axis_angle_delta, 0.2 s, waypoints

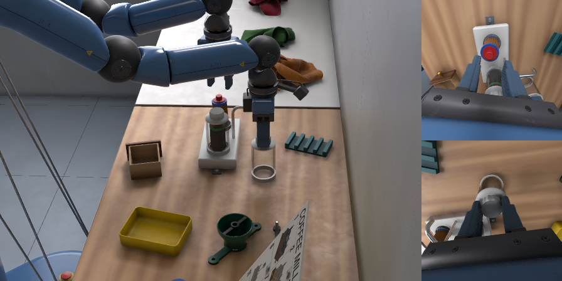R 661 -140 920, 0 0 -100, -21 -98 0, 35. L 589 58 969, 0 0 -100, 87 -50 0, 38. Base. Camera 387 -1449 1831, 9 82 -57, 99 -14 -4

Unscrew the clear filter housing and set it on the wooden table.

right position: 0.0 0.1 -0.5; rotation: -0.26 -0.58 0.77 0.1; gripper: 2.4
left position: 0.0 0.0 0.0
base: 0.0 0.0 0.0
